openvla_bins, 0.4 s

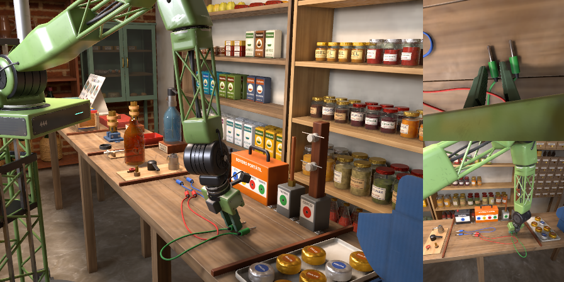R 65 240 1110, 32 82 48, 64 19 -75, 26. Base. Camera 501, 0 -97 -24

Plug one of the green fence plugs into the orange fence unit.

128 129 128 128 128 128 0 128 128 128
